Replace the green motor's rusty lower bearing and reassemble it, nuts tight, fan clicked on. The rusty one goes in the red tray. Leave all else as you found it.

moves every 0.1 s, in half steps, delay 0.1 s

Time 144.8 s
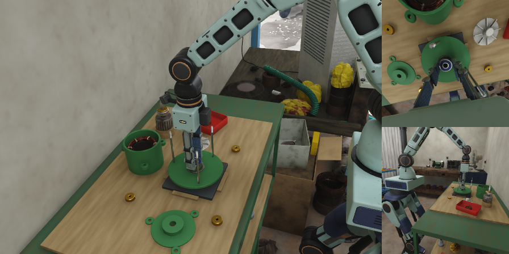C535 R491652426500600501539499592038e559529401

R500506500500488500500
R500500500500476500500
R500500500500464500500
R500500500500458500500
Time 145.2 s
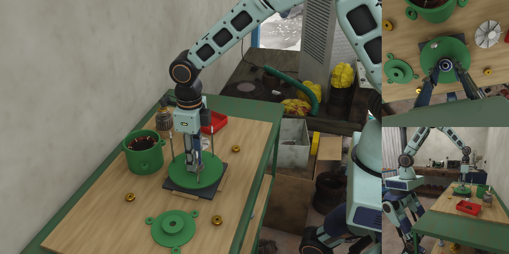C535 R491652426500600501524499597038e559529403

R500500500500460500500
R500500500500468500500
R500500500500484500500
R500498500500496500500
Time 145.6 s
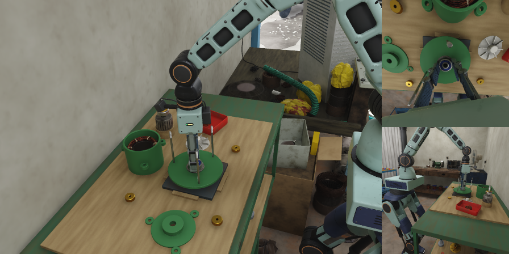C535 R491653426500600501502499600038e559529404

hold
hold
hold
R500502500500514500500
R500504500500528500500
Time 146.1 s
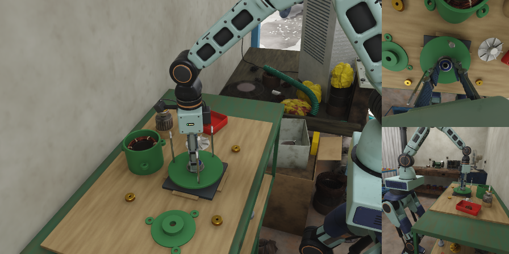C535 R491653426500600501505499600038e559529404

R500506500500542500500
R500508500500548500500
R500508500500546500500
R500510500500538500500
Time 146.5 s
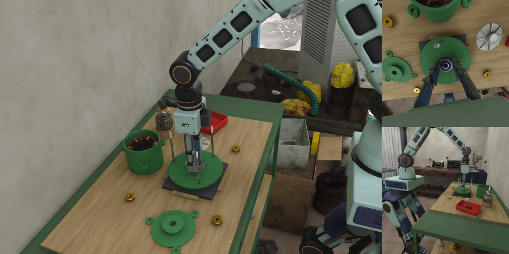C535 R491653426499600501536500593038e558530402

R500510500500522500500
hold
R502510500
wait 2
R502506500500502500516
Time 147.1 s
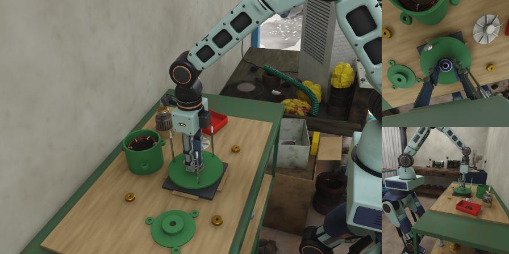C535 R491653426499600501544500590038e558530401

R502502500
R502500500
R500494500
R500484500
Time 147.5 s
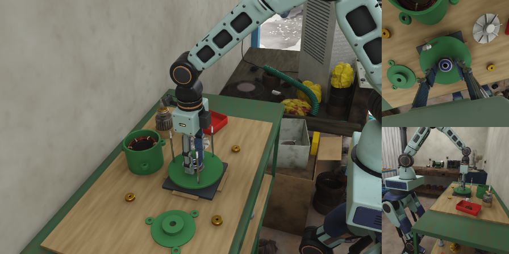C535 R492653426499600501545500589054e558529401

R498468500
R500440500500498500500
R502416500500496498500
R500404500
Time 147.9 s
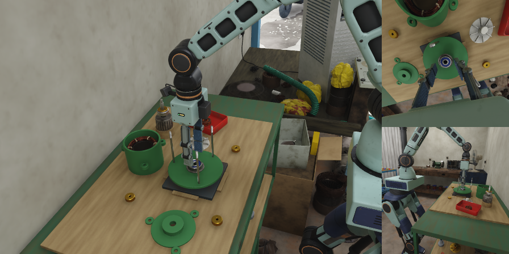C535 R492641426499600501544500590054e564526401

R494408502500498500500
R477430512500496500500
R455456521
R430484531500496498500e440534506
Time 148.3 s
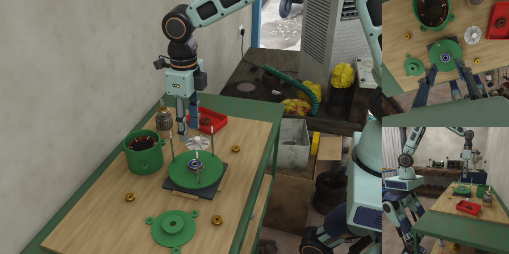C535 R485624429499600501542500591054e566525402

R413496540500496498540e419550512
R407502543500496500540e417560522
R407504545500498502540e420566530
R411504544500498502540e422574533
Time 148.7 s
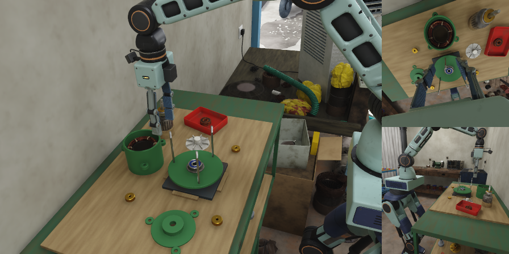C535 R467624437500600501540499592078e548537406

R415508540500498502540
R438530528500498502536
R463552517500498502500
R484562507
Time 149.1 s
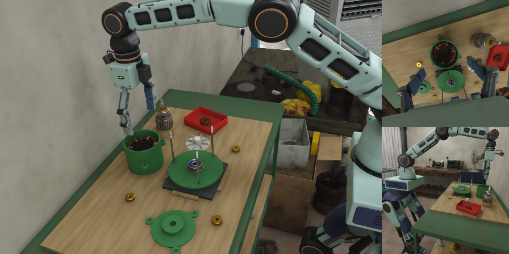C535 R454632444501600500538500593128e536552413

R496558502
R500546500
R500532498
R500516500
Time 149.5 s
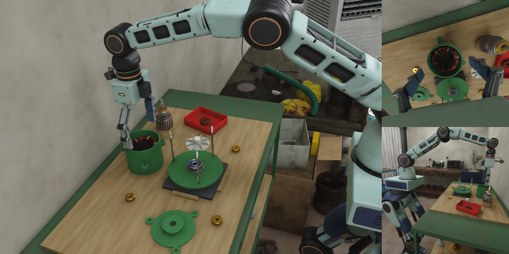C535 R454642444500600500538500593128e535554413

R500506500
hold
hold
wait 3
R498502502
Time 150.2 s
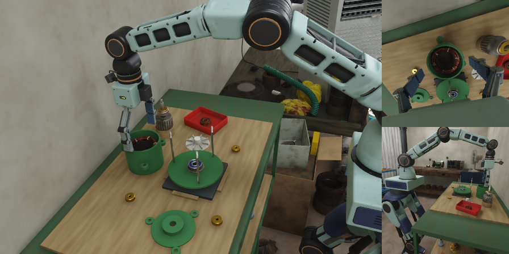C535 R453642444500600501538500593128e534554412

R496506502
R498514502
R500524500
R500534500
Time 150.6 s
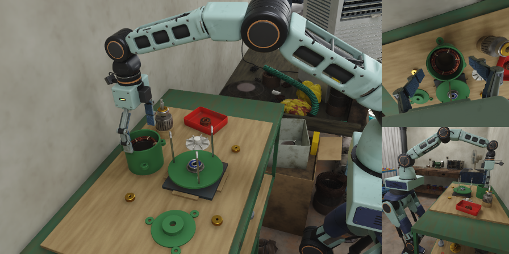C535 R453646445500600501538500593128e534556413

R498538500
R500536500
R500528500
R500518500
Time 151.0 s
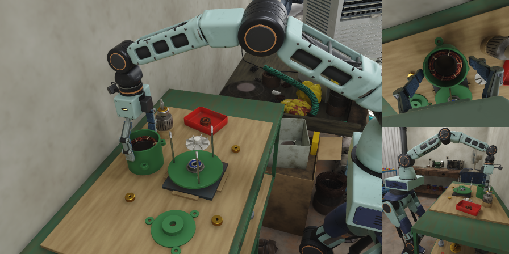C535 R453652445500600501538500593128e532558413

hold
R500502500
R500500500500500500469
hold
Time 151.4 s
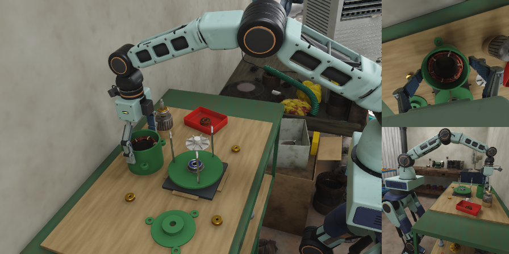C535 R453653445500600501538500593126e532558413

hold
hold
hold
hold
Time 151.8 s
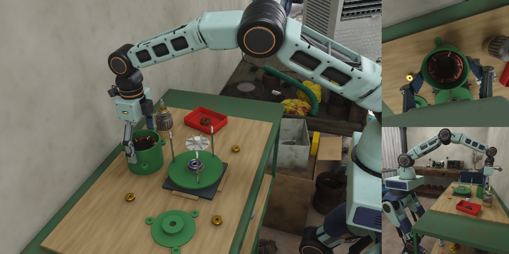C535 R453653445500600501538499593112e532558413

hold
hold
R500492500
R500478500
R500450500
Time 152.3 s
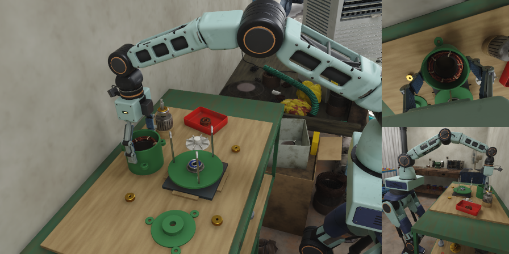C535 R453652444501600500538499593111e532558413

R500416500
R500382500
R502374500
R500374500
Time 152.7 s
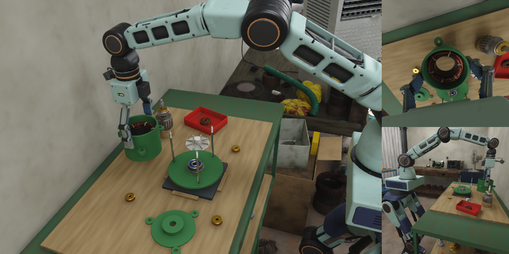C535 R453630445500600500538499593111e535554413

R504384500
R510396495
R521410490
R548440477
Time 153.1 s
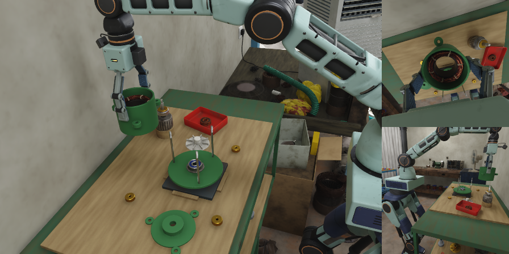C535 R456611443500600501538500593111e538550414

R576470463
R595486453500500500500
R601486453e593418455
R601486455
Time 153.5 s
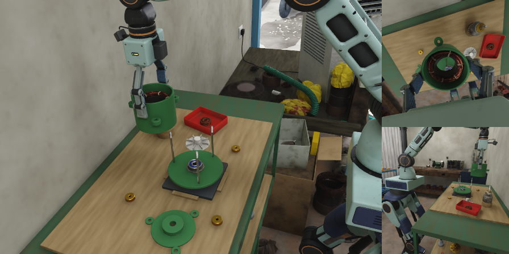C535 R475610434499600501538499592111e557531405

R597490453
R582502462
R560516472
R533536484
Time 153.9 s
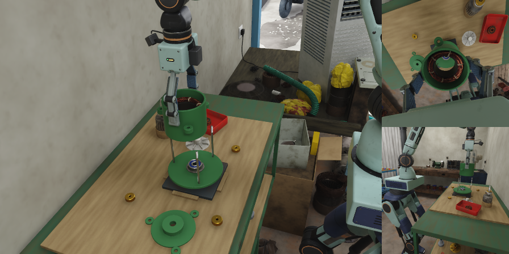C535 R491614426499600501538500592111e573521401

R510544495
R500540500
R500524500
R502506500
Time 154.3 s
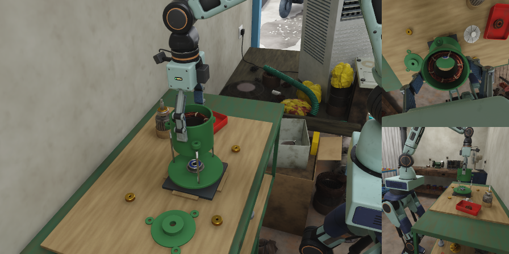C535 R491623426500600500538500592111e571522401

hold
R502490500
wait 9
R504488500
hold
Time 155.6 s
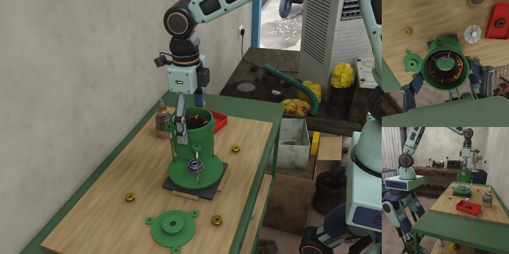C535 R492624426500600501538500592111e571522401

hold
hold
R500492500
R500496500
R502500500
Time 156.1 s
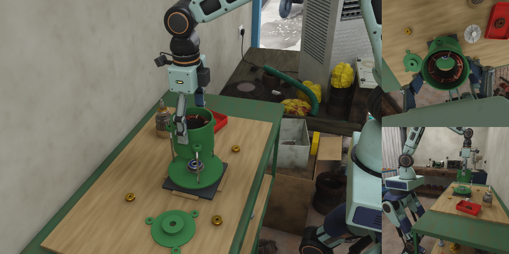C535 R492625426500600501538500592111e571522401

R502502500
R502504500
R502504500
hold
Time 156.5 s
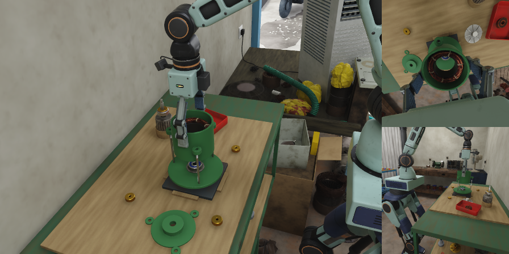C535 R492628426500600501538500592111e570523401

hold
hold
R502506500
R500526500
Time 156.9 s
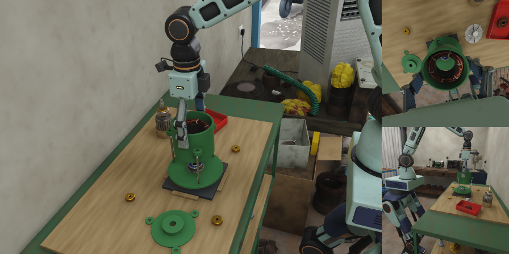C535 R492630426500600501538500592111e570523401

R502544500
R500548500
R502542500
R500530500
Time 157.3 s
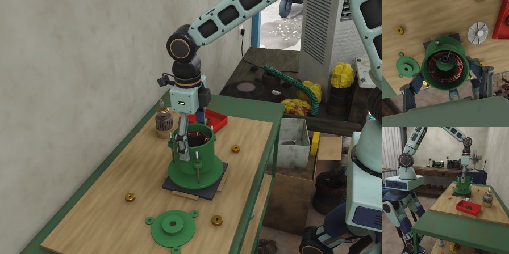C535 R492641426500600501538500592111e564526401

R502512500
R502508500500500500517
hold
hold
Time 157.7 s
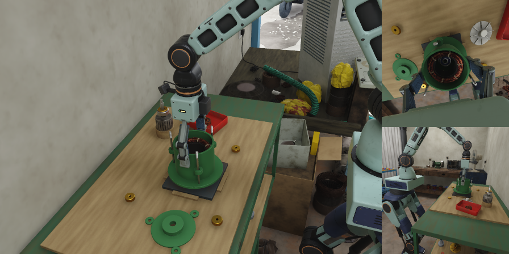C535 R491643426499600501538500592121e563526401

hold
hold
R502502500
hold
hold
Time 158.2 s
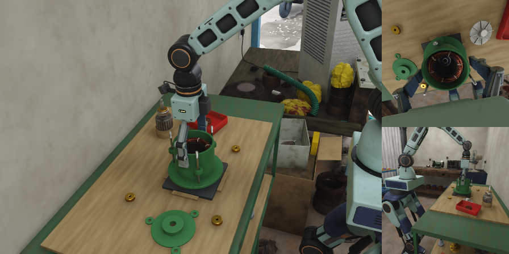C535 R492644426500600501538500592129e563526401

hold
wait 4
R500486500
R500468500
R500440500
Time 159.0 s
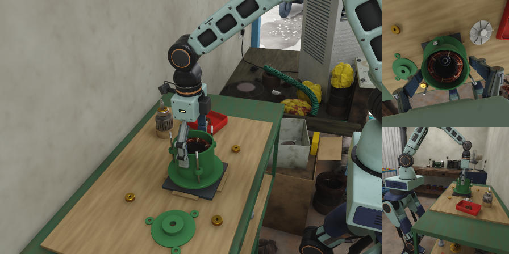C535 R492640426499600501538500592129e564526401

R498420502
R491426519
R483448539
R470472564
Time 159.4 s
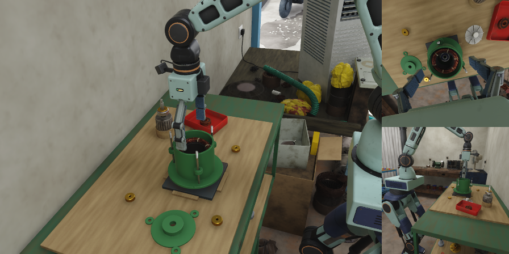C535 R490626429499600501538500592129e568524403

R462488585500500500460
R457496595500500500460
R457498597500500500460
R456498593500502500460
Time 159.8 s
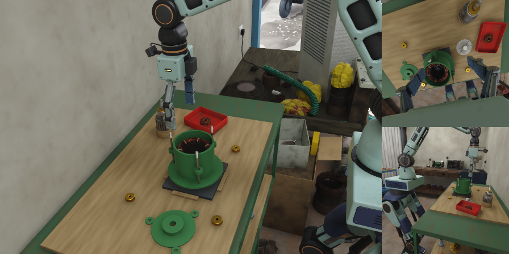C535 R482624447500600500538500593109e557531410

R456496593500502502460
R457496595502500502460
R459496595502500502462
R460500587
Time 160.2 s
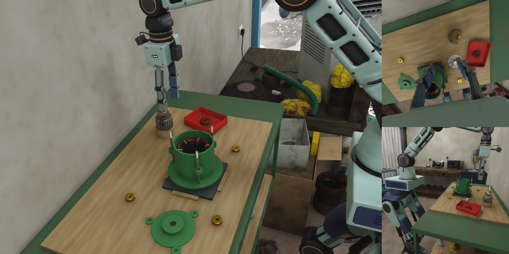C535 R473623468500600500538500592052e546543422

R465502577
R475512548
R488518525
R495512508
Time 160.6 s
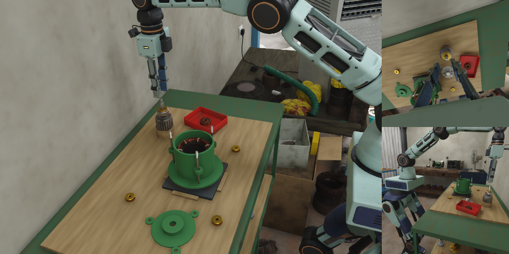C535 R467625482500600500539500592036e540554432

hold
hold
hold
hold
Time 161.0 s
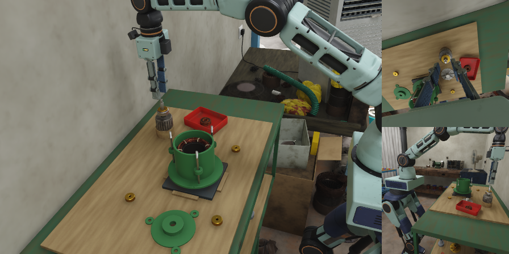C535 R467626482499600501539500592036e540554432

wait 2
R502502500
R502506502
R500514502
R500524500
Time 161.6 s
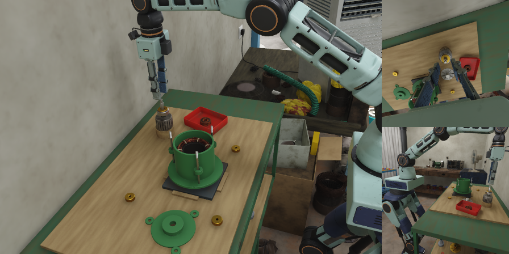C535 R467626482499600501539499592036e540554432

R500534500
R500538500
R500536500
R500528500
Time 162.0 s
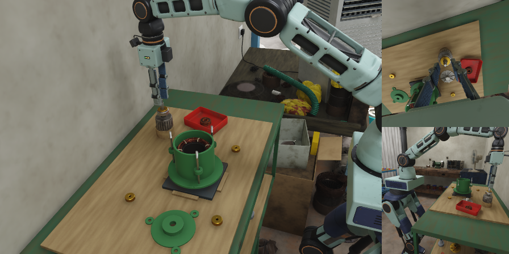C535 R467634482499600501539499592036e540555431

R500518500
R500508500
R500502500
hold
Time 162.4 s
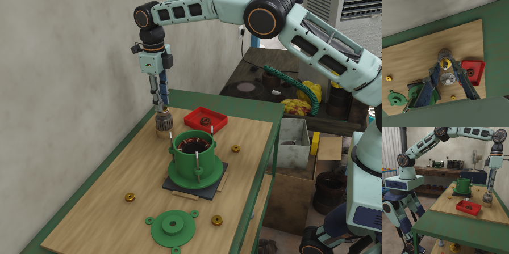C535 R467637482499600501539499592036e539555431

R500500500500500500464
hold
hold
hold
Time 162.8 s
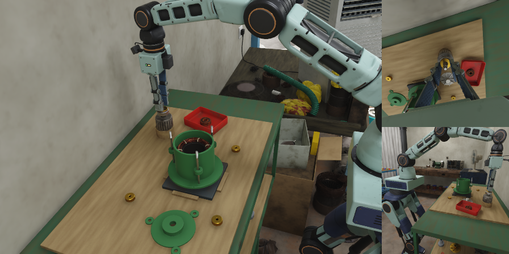C535 R467637482499600501539499592012e539555431

hold
hold
hold
hold
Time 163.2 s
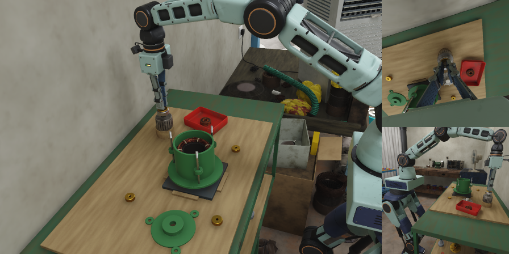C535 R467637482499600501539499592011e539555431

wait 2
R500488500
R500472500
R502444498
R505422492
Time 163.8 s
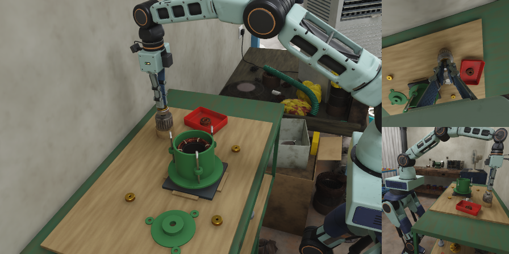C535 R467633482500600501539500592011e540555431

R514408471e516464473
R522404448e527446458
R529408434e537436451
R533414430e543436453
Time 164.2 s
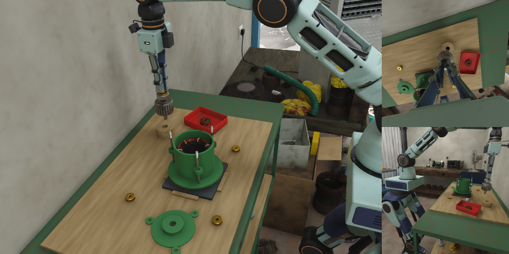C535 R471614473499600501538499592011e546544423

R535418429
R533422428
R537430421
R540444413
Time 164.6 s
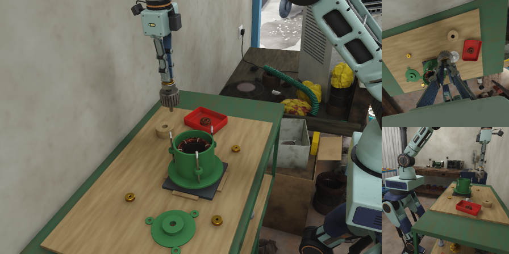C535 R479597454499600501539499592011e557532413

R544464407
R543482405
R543492405
R542500409
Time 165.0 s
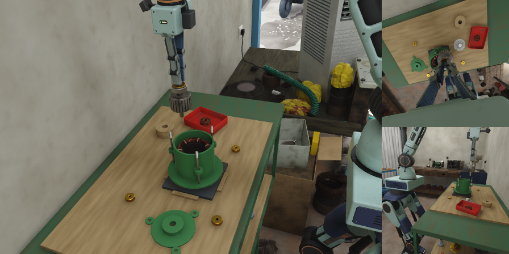C535 R487594436499600501539499592011e571522404

R529524434
R517548463
R507560487
R502558496
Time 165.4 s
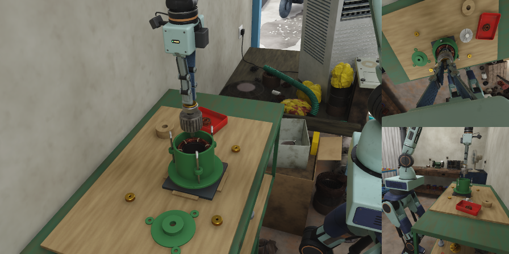C535 R491604426499600501539500592011e577520401

R500546500500500498500
R500530500
R502512500
R502500500
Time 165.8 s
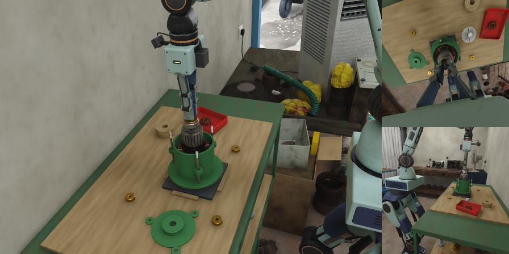C535 R492613426500600501539499592011e574521401

hold
hold
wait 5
R500496500
R498498500
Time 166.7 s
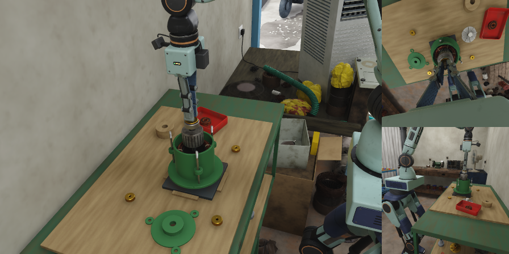C535 R491613426500600501539499592011e574521401

R498506500
R500514500
R502526500
R502532500
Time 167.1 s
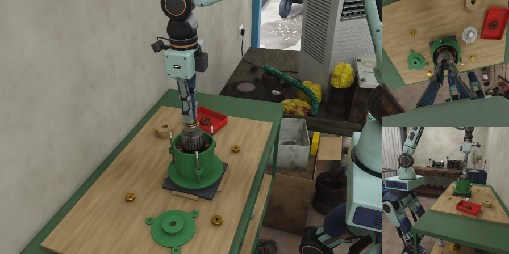C535 R491616426500600501539499592011e573522401

R502528500
R500516500
R500506498
hold
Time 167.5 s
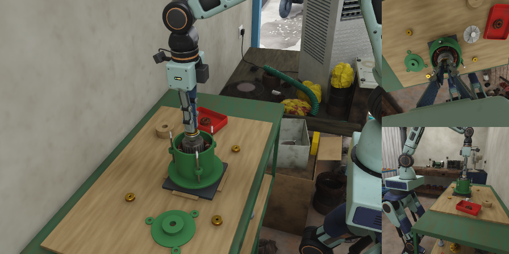C535 R491623426500600501539499592011e571522401

hold
hold
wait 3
R502496500
R502498500
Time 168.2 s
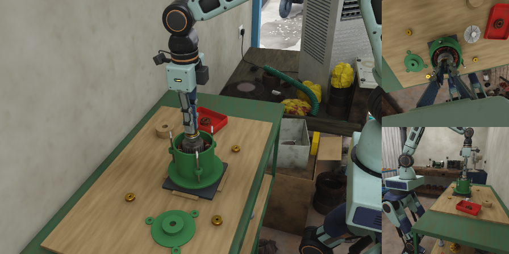C535 R491623426500600501539499592011e571522401

R502504500
R500510500
R500516500
R500516500
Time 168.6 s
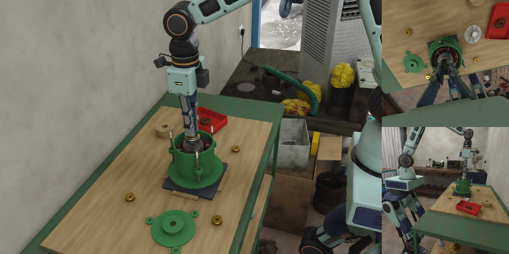C535 R491626426500600501539499592011e570523401

R502514500
R502512500
hold
R500498500
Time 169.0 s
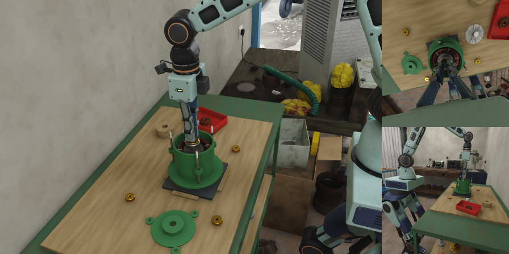C535 R491629426499600501539499592011e569523402

hold
hold
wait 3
R502502500500500500525
R502500500
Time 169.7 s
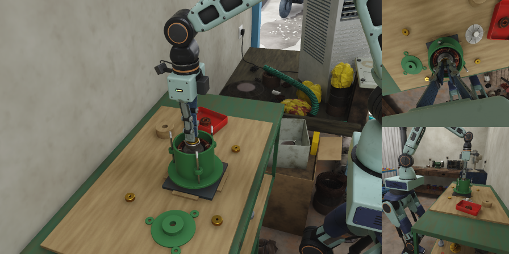C535 R491629426499600501539499592012e569523402

R500500500
R500498500
R500484500
R500464498
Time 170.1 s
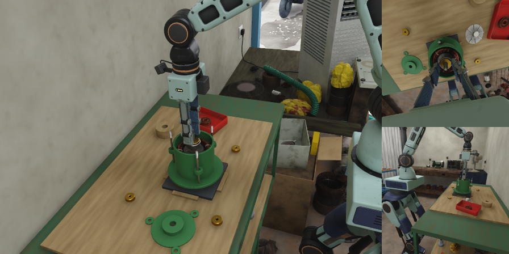C535 R491627426500600501539499592036e569523402

R497446490
R492440476
R482460445
R474486416500500500534
